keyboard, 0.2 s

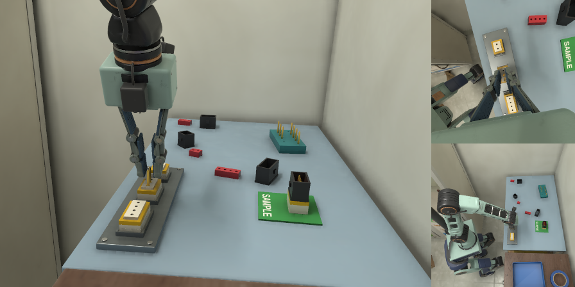R -100 232 574, 1 96 29, 100 0 -4, 14. Base. Camera 301, 1 32 95, 100 -4 0

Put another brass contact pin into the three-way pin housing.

-
